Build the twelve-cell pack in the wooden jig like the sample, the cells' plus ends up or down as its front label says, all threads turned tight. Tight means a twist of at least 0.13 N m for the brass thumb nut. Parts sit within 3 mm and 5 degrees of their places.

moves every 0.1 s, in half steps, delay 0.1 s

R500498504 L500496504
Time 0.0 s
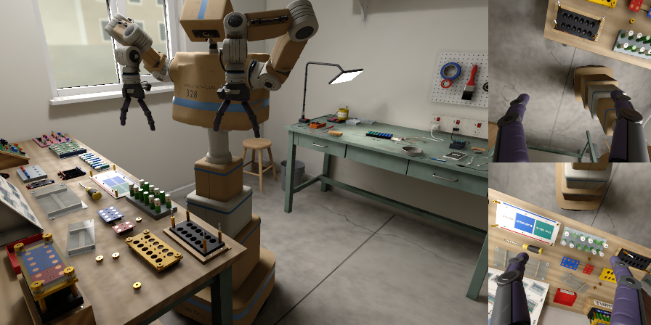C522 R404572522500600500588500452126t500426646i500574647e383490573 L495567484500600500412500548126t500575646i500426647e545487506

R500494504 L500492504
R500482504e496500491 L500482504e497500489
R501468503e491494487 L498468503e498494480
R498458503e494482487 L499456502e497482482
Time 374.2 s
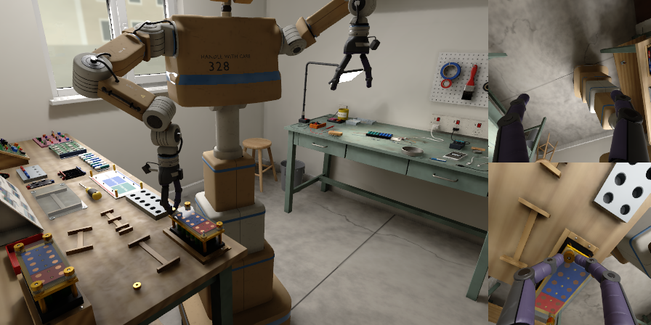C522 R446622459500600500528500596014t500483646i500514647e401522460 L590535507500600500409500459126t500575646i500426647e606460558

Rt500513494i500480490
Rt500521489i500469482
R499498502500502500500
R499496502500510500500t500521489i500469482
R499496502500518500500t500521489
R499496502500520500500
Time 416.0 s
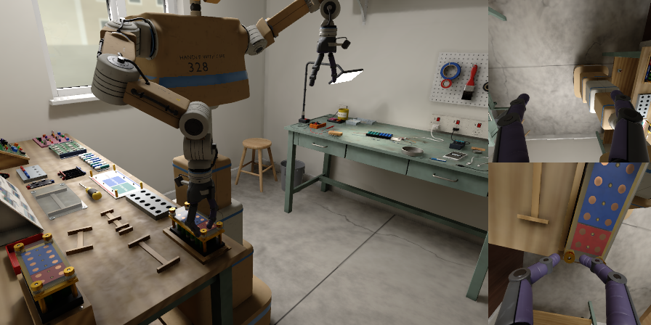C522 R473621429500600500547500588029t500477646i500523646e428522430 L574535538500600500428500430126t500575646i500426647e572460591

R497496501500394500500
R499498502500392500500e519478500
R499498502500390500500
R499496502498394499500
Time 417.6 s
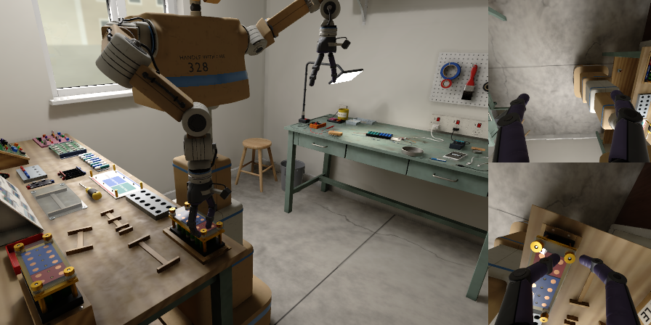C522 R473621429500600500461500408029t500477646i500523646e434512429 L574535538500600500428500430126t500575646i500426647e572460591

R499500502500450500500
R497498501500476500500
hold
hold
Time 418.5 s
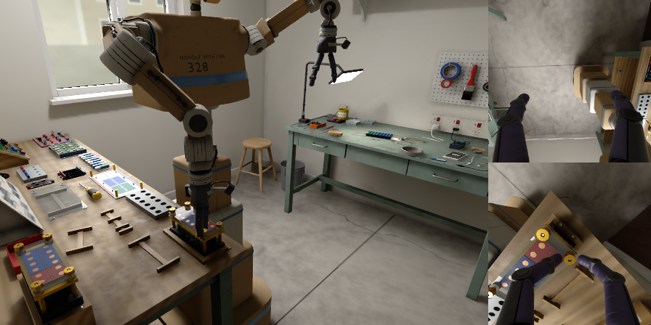C522 R473622429500600500494500400022t500481646i500520646e437510430 L574535538500600500428500430126t500575646i500426647e572460591

R497498501500498500500
R497496501498498499500t500501500i500498500
Rt500504498i500496498
R497498501500508500500t500507497i500492497
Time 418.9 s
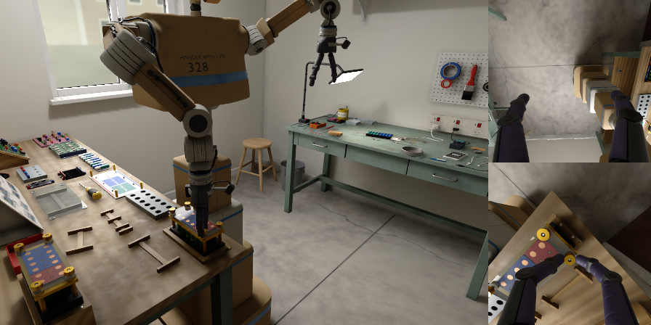C522 R474622429500600500496500400016t500484646i500516646e437510430 L574535538500600500428500430126t500575646i500426647e572460591

R497498501500548500500t500509496i500489495
R497498501500588500500i500490496
R497498501500608500500
R497496501500608500500t500508497
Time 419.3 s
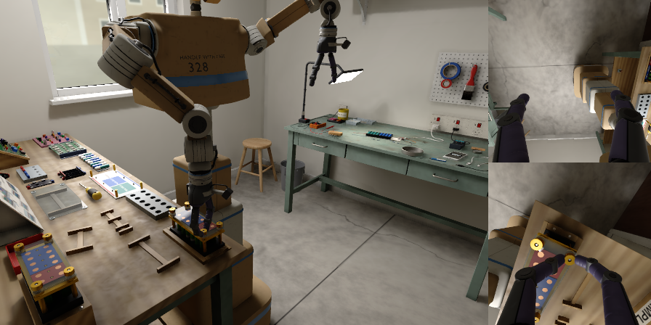C522 R473622429500600500454500411012t500486645i500515645e435512430 L575535538500600500428500430126t500575646i500426647e572460591

R497496501500610500500
R496496502500610500500
R496496502500610500500
R499498502500610500500
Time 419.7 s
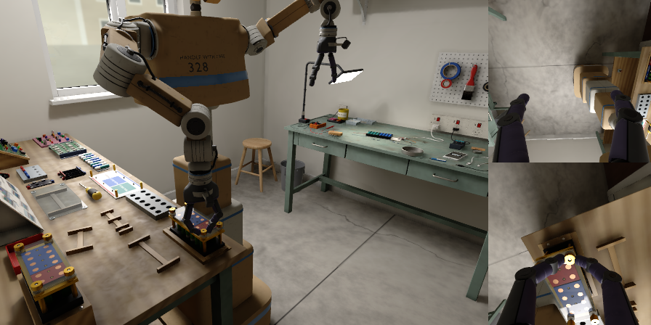C522 R473622429500600500407500464012t500486645i500514645e431517429 L575535538500600500428500430126t500575646i500426647e572460591

R499498502500612500500
R496496502500610500500
R498496503500610500500
R498498503500608500500
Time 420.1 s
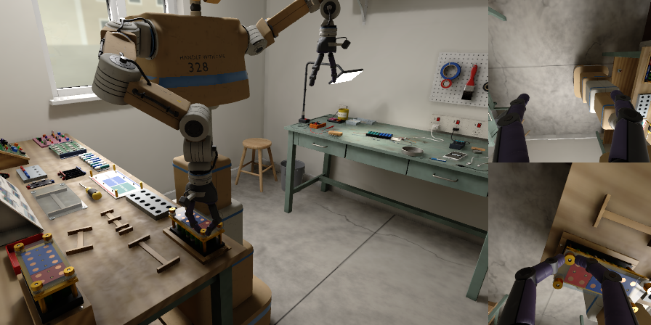C522 R473622429500600500416500554012t500486645i500514645e429522430 L574535538500600500428500430126t500575646i500426647e572460592

R498498503500610500500
R498496503500612500500
R498496503500610500500
R498496503501610498500e500512504
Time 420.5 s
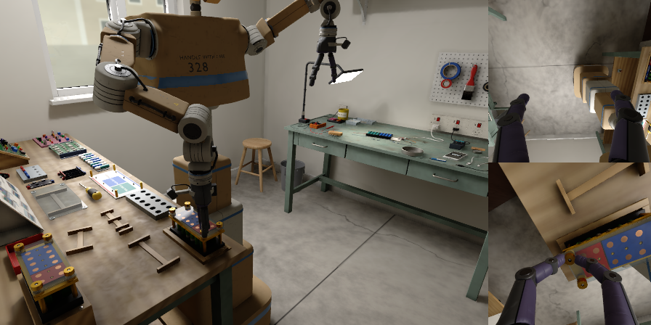C522 R473622429500600500482500598012t500486645i500514645e427526431 L574535538500600500428500430126t500575646i500426647e572460592

R498498503501608498500
R498498503500610500500
R499496502500612500500
R499496502500610500500
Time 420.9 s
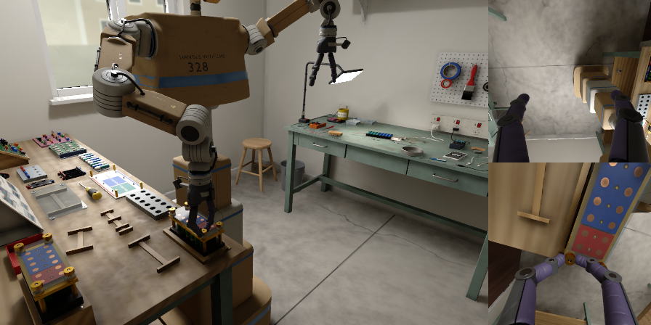C522 R473622429500600500559500580012t500486645i500514645e425529432 L574535538500600500428500430126t500575646i500426647e572460591

R499496502500610500500e504508505
R499498502500612500500
R499496502500612500500e506500501
R498496503500610500500e506496499
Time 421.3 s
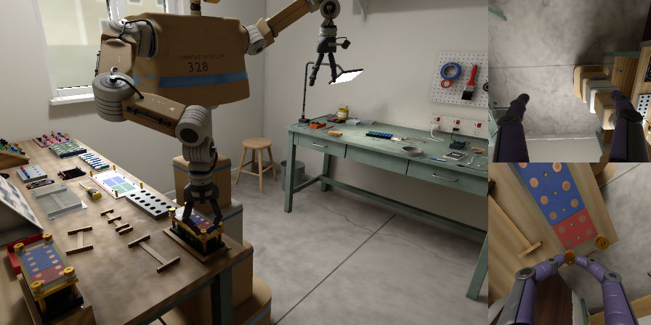C522 R473623429500600500599500510012t500486645i500515645e425532433 L574535538500600500428500430126t500575646i500426647e572460591

R499496502501610498500e504494498
R499496502501608498500
R499496502500580500500
R499498502500550500500e506500501
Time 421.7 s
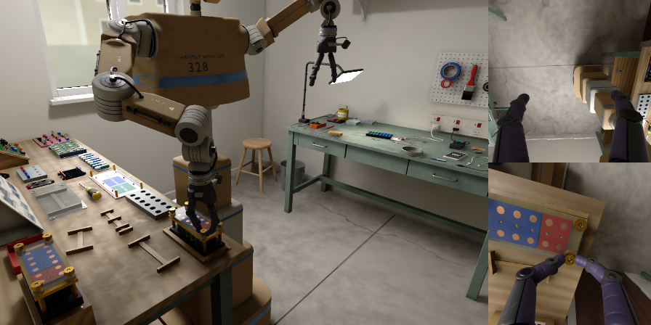C522 R473622429500600500578500438012t500486645i500515645e425532433 L574535538500600500428500430126t500575646i500426647e572460591

R499498502500524500500
hold
hold
R499496502498500499500t500506498i500493498
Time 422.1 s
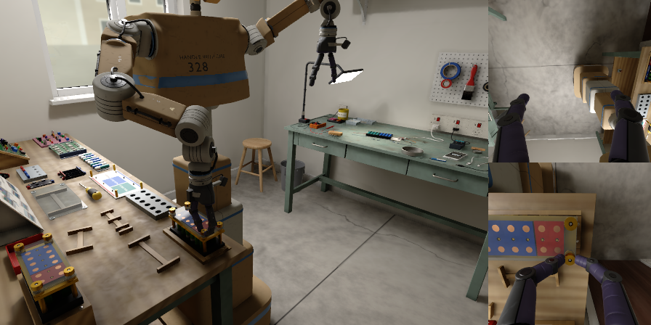C522 R473623429500600500567500426012t500486645i500515645e425532433 L574535538500600500428500430126t500575646i500426647e572460591

R499496502498502499500t500502499i500498499
R499496502500502500500t500499500i500501500
Rt500497500i500503500
R499492502500492500500t500495500i500505500
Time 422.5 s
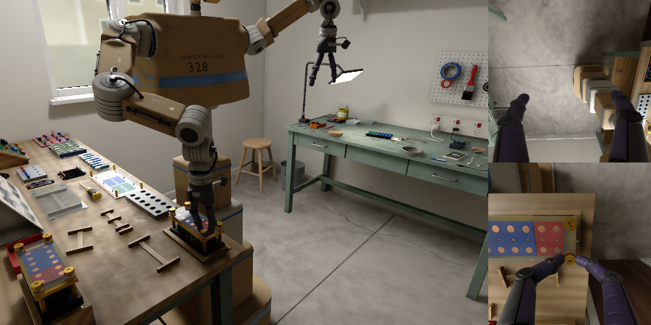C522 R473622429500600500566500425015t500484646i500516645e425532433 L574535538500600500428500430126t500575646i500426647e572460591

R499488502500476500500t500492500i500507501e507482493
R496490502500442500500i500505501e511472490
R497494501500410500500t500496500e510474492
R497496501500396500500t500499500
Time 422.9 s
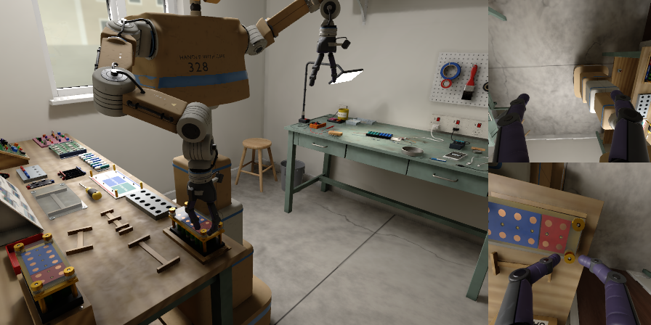C522 R473621429500600500586500449028t500477646i500522646e425529432 L574535538500600500428500430126t500575646i500426647e572460591

R499496502500392500500i500501500
R499496502500392500500
R498498503500392500500
R499496502498392499500
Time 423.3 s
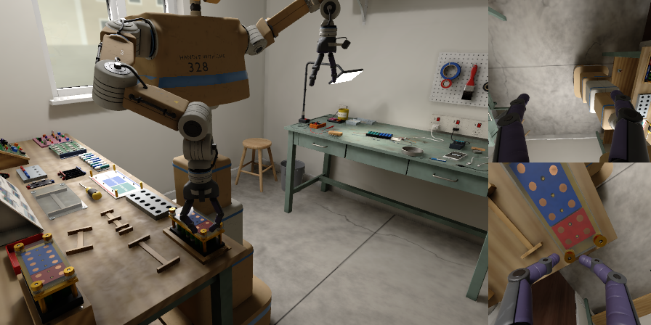C522 R473621429500600500597500526030t500476646i500523646e427525431 L574535538500600500428500430126t500575646i500426647e572460591

R497496501498390499500
R497498501500390500500
R499498502500392500500
R498496503500394500500
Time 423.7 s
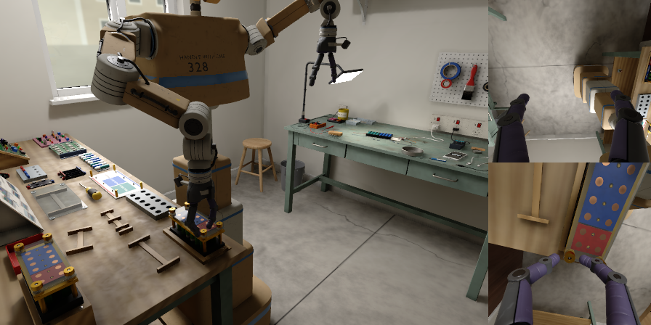C522 R473621429500600500547500588030t500476646i500523646e428522430 L574535538500600500428500430126t500575646i500426647e572460591

R499496502500392500500
R497498501500390500500
R497498501498392499500e522476499
R499496502498392499500
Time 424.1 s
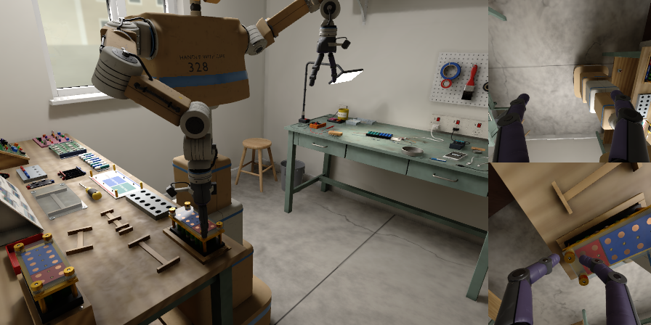C522 R473621429500600500469500595030t500476646i500523646e430518429 L574535538500600500428500430126t500575646i500426647e572460591

R498496503500392500500
R498498503500392500500
R497498501498392499500e506496501
R497496501498392499500e502502501
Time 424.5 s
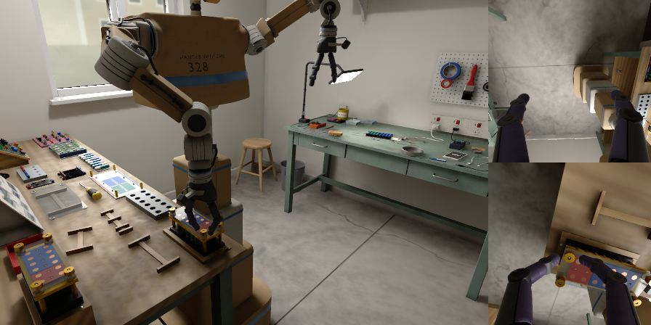C522 R474621429500600500409500542030t500476646i500523646e433513429 L574535538500600500428500430126t500575646i500426647e572460591

R496496502500394500500e502504501
R499496502500392500500e506504501
R497498501500392500500
R499498502498392499500e506500501
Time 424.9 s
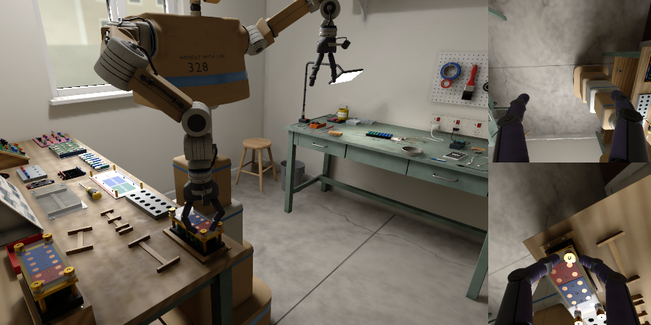C522 R473621429500600500406500465030t500476646i500523646e433513429 L574535538500600500428500430126t500575646i500426647e572460591

R499498502498392499500
R497500501500390500500
R499500502500396500500
R499500502500422500500
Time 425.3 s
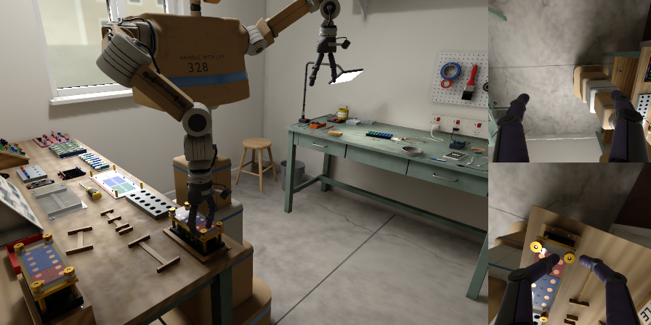C522 R473621429500600500461500408030t500476646i500523646e435512429 L574535538500600500428500430126t500575646i500426647e572460591

R497500501500450500500
R497498501500476500500
R498498503500492500500
hold
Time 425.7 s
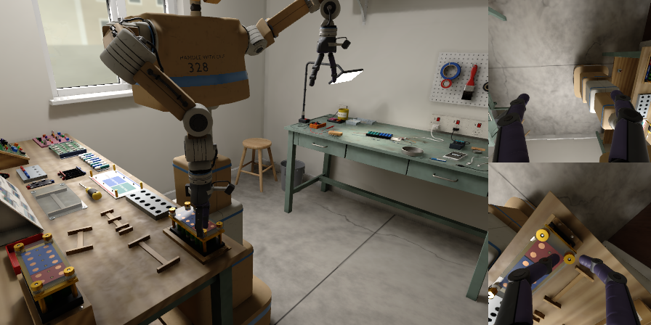C522 R473622429500600500492500400030t500476646i500523646e437510430 L574535538500600500428500430126t500575646i500426647e571460591

hold
R497496501
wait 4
R499500502t500504500i500496500
R499502502500498500500
R499502502500496500500t500504500i500496500
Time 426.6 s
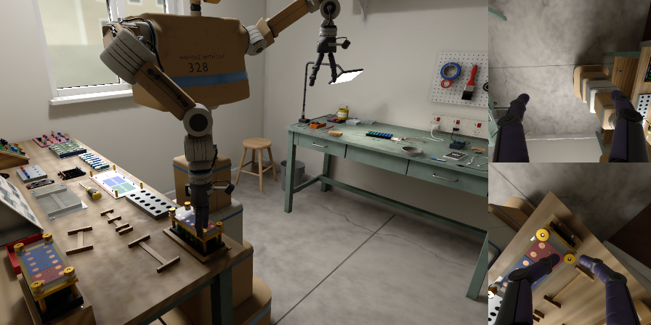C522 R473622429500600500492500400029t500477646i500522646e437510430 L574535538500600500428500430126t500575646i500426647e572460591

R497498501498496499500t500504500i500496500
R497496501498496499500t500504500i500496500
Rt500504500i500496500
Rt500503499i500496499
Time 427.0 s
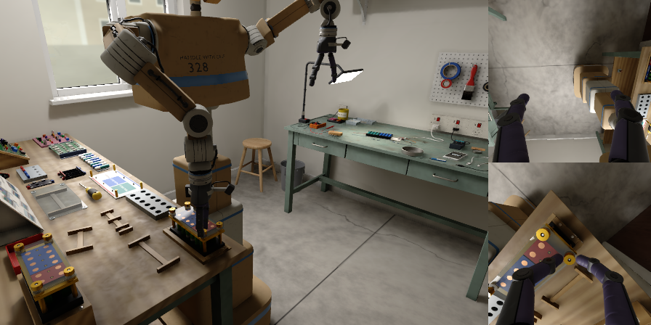C522 R473622429500600500495500400018t500482646i500517646e437510430 L574535538500600500428500430126t500575646i500426647e572460591

R499498502500508500500t500507497i500489496
R499498502500548500500t500511495i500483493
R499498502500588500500t500512495i500483492
R499496502501606498500i500483493
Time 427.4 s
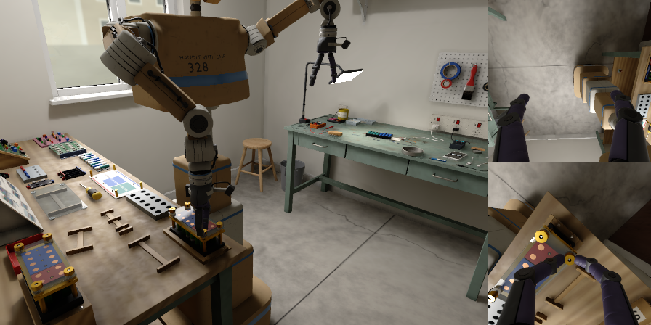C522 R473622429500600500481500402012t500485645i500514646e437511430 L575535538500600500428500430126t500575646i500426647e572460591

R498496503501610498500t500511496
R499498502500612500500
R499496502500612500500
R499496502500612500500
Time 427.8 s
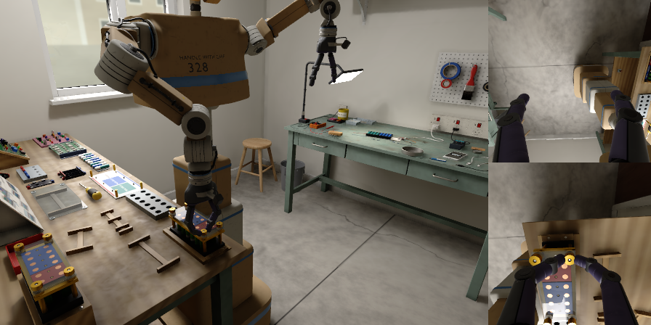C522 R473622429500600500416500446011t500486645i500514646e433516429 L574535538500600500428500430126t500575646i500426647e572460591

R499498502500610500500
R498498503500610500500
R498496503500614500500
R499496502500612500500
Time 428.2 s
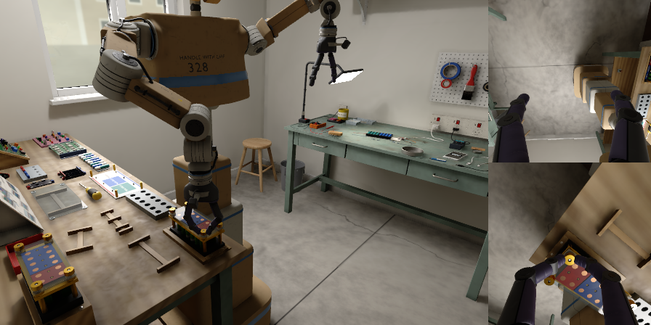C522 R473622429500600500403500526011t500486645i500514646e429520430 L574535538500600500428500430126t500575646i500426647e572460591

R499498502500610500500
R499498502500610500500
R499496502500610500500
R499496502500612500500
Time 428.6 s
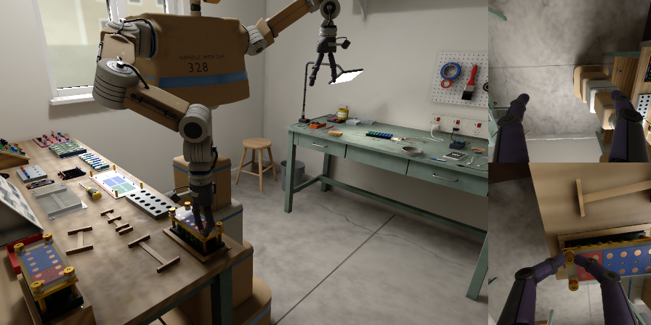C522 R473622429500600500454500589011t500486645i500514646e427525431 L574535538500600500428500430126t500575646i500426647e572460591

R499498502500614500500
R499498502498612499500e499512506
R499496502498610499500
R499496502500612500500
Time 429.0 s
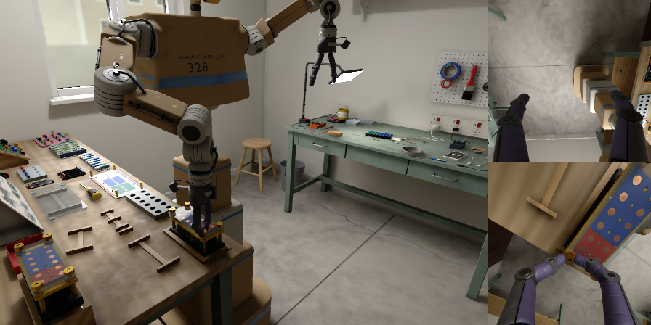C522 R473622429500600499534500594011t500486645i500514646e426529432 L574535538500600500428500430126t500575646i500426647e572460591

R499498502501606498500
R499498502501580498500
R499496502500550500500
R498496503500524500500
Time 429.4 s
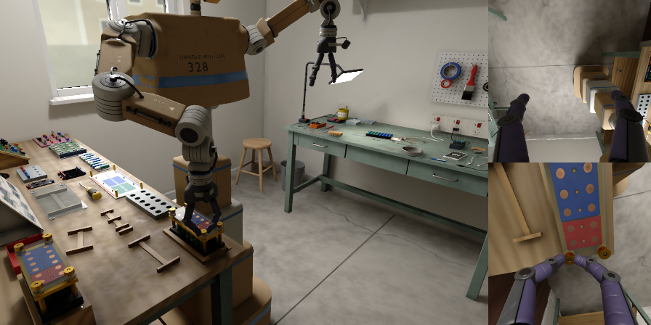C522 R473622429500600500589500546011t500486645i500514646e425532433 L574535538500600500428500430126t500575646i500426647e572460591

R499498502500508500500
hold
hold
R499496502500500500500t500514494i500480491
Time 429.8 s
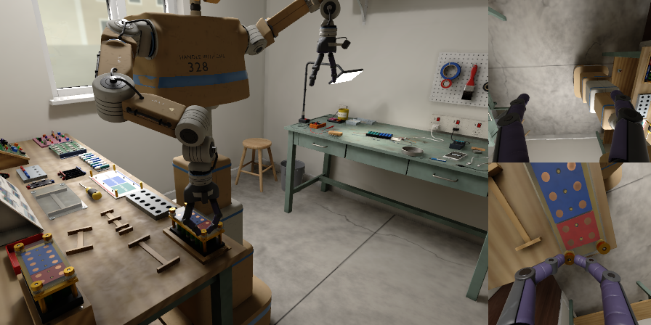C522 R473622429500600500593500536011t500486645i500514646e425533433 L574535538500600500428500430126t500575646i500426647e572460591

R499496502500506500500t500521489i500470483
R499496502500516500500t500522489i500469482e506494499
R499496502500526500500t500523489i500468482
R499496502500534500500e506494499
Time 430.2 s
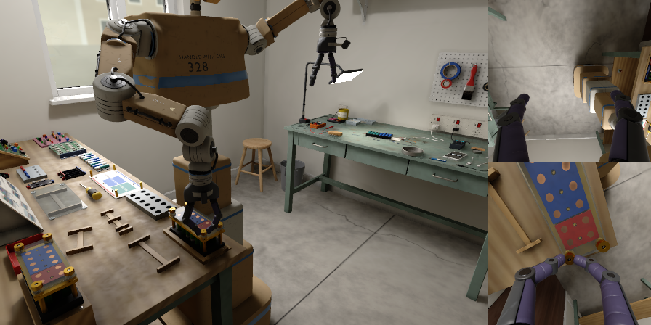C522 R473622429500600500596500528010t500486645i500513645e425532433 L574535538500600500428500430126t500575646i500426647e572460591

R499496502500536500500
R499496502500536500500
R499496502498538499500e504500500
R499496502498538499500
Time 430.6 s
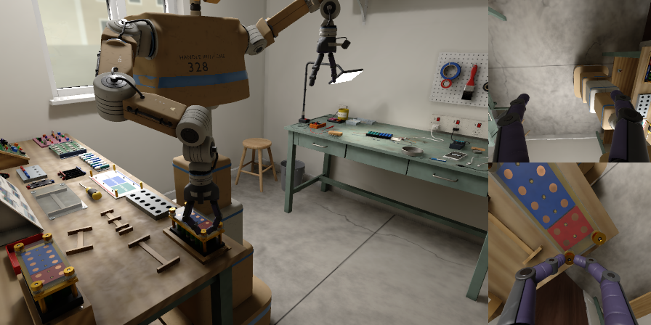C522 R473622429500600500600500501010t500486645i500513645e425532433 L574535538500600500428500430126t500575646i500426647e572460591

R499496502500534500500e507496500
R499496502500522500500
hold
hold
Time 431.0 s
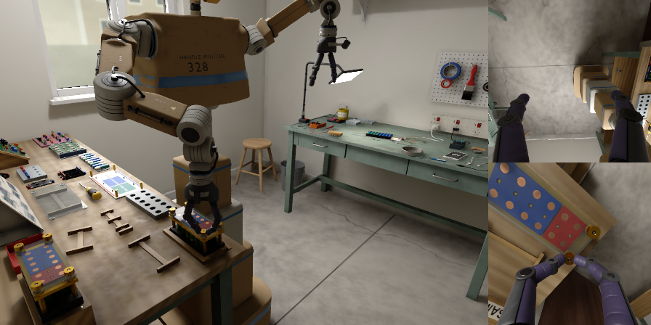C522 R473622429500600500598500481010t500486645i500513645e425531433 L574535538500600500428500430126t500575646i500426647e572460591

Rt500517492i500475488
R499496502501502498500t500506498i500491497
R499496502500504500500t500499500i500501500
R499496502500502500500t500497500i500503500
R499492502500492500500t500495500i500505500
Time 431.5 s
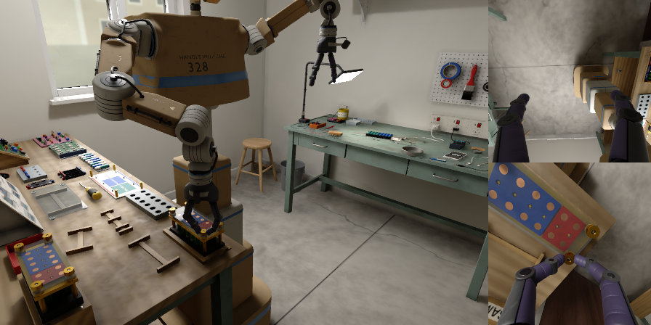C522 R474622429500600500598500480012t500485646i500514646e425532433 L574535538500600500428500430126t500575646i500426647e572460591

R496488502500476500500t500493500i500508500
R496490502500446500500t500493500
R496496502500420500500t500496500
R499498502500406500500t500499500
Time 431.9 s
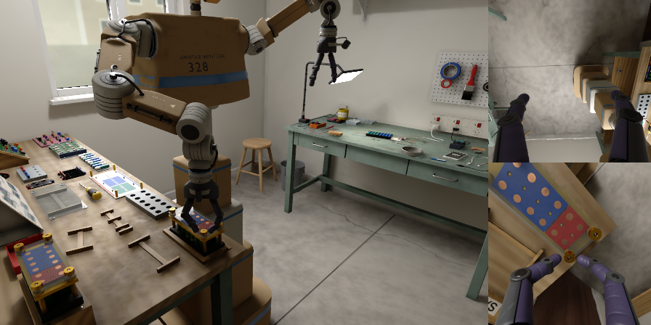C522 R474621429500600500600500500026t500477646i500521646e425530432 L574535538500600500428500430126t500575646i500426647e572460591

R499496502500402500500
R498496503500402500500
R497498501498404499500
R497498501498404499500e513480494
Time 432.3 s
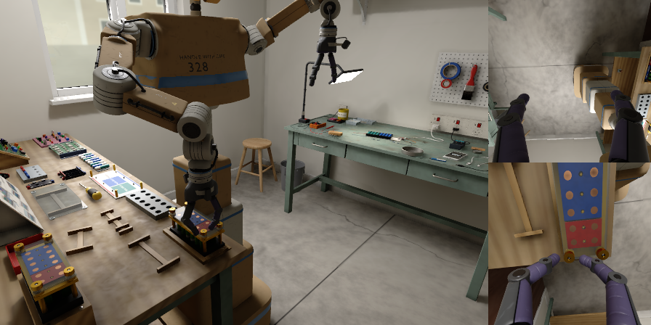C522 R474621429500600500576500565030t500476646i500523646e426527431 L574535538500600500428500430126t500575646i500426647e572460591

R499496502500404500500
R499498502499402502500
R499500502500404500500
R498500503500402500500
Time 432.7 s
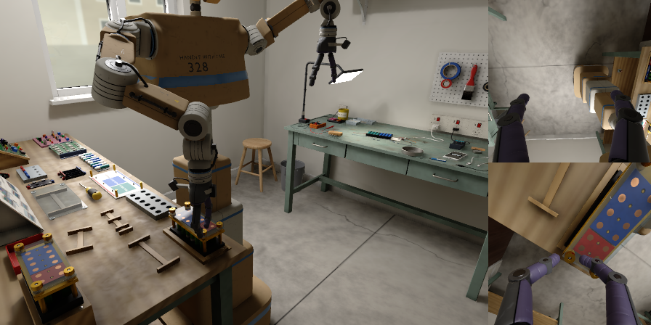C522 R474621429500600499515501599030t500476646i500523646e427523430 L574535538500600500428500430126t500575646i500426647e572460591

R497498501500410500500
R497498501500428500500
R499498502498452499500
R498498503498476499500
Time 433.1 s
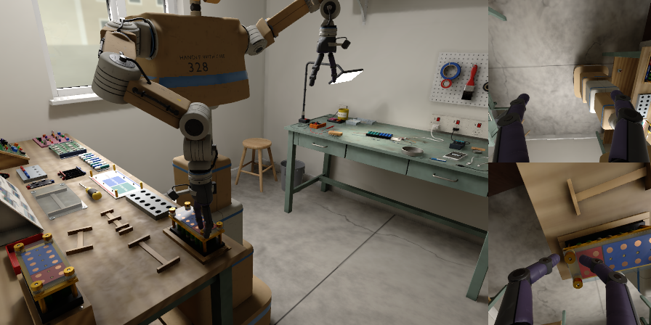C522 R473622429500600500452500588030t500476646i500523646e429521430 L574535538500600500428500430126t500575646i500426647e572460591

hold
hold
hold
hold
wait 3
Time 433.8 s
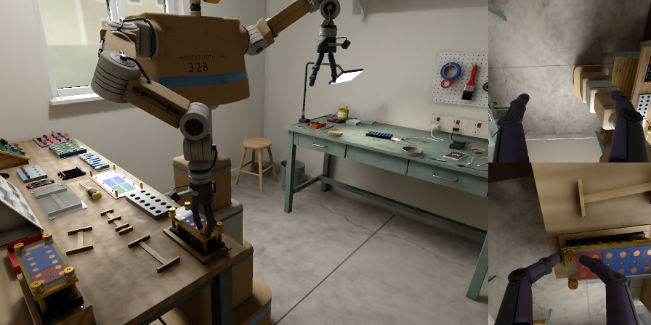C522 R473622429501600499443501582030t500476646i500523646e429520430 L574535538500600500428500430126t500575646i500426647e572460591

R497500501t500504500i500496500
R497502501500498500500i500498500
Rt500507498i500491497
R498498503500500500500t500504500i500497500
Rt500504501i500497501
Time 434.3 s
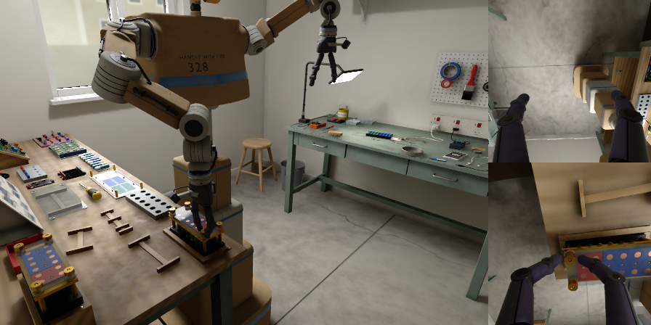C522 R473622429501600499443501582022t500481646i500520646e429521430 L574535538500600500428500430126t500575646i500426647e572460591

Rt500502501i500499502
Rt500504500i500497501
Rt500500499i500496500
Rt500509497i500489496
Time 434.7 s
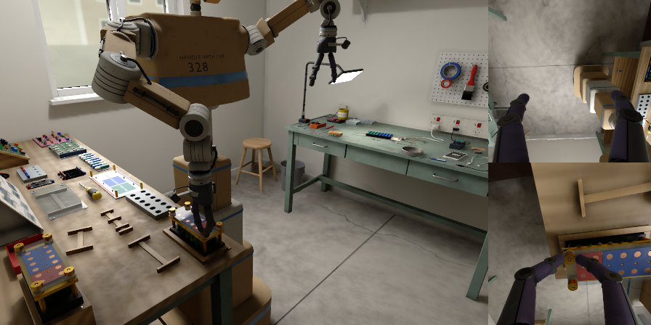C522 R473622429501600499443501582016t500484646i500516647e429521430 L574535538500600500428500430126t500575646i500426647e572460591

R499498502500504500500t500517492i500477488
R499498502500516500500t500525488i500468481
R498496503500530500500t500523488
R497496501500536500500t500524488i500469482
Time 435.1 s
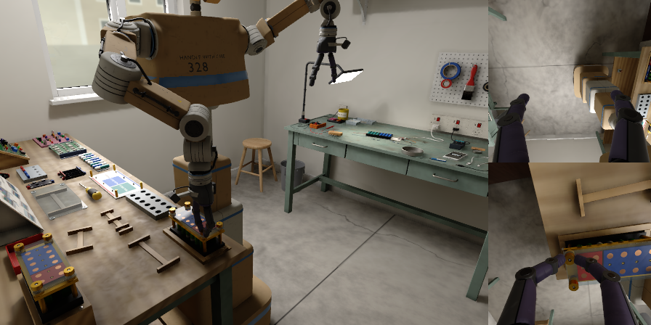C522 R473623429500600500447501585011t500486645i500513645e429521430 L574535538500600500428500430126t500575646i500426647e572460591

R497496501500536500500
R498496503500538500500
R498496503500536500500
R498496503500522500500
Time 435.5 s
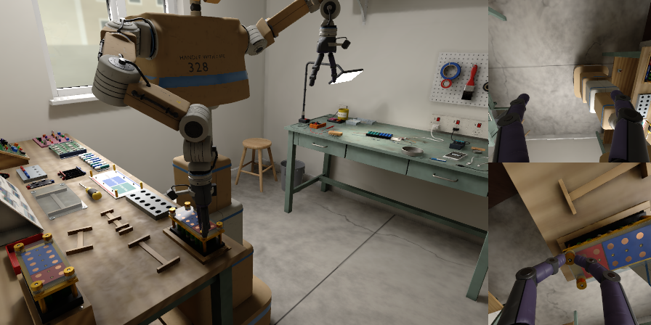C522 R473623429500600499472501596010t500487645i500513645e428523430 L574535538500600500428500430126t500575646i500426647e572460592

hold
hold
R499496502500516500500
R499496502500530500500
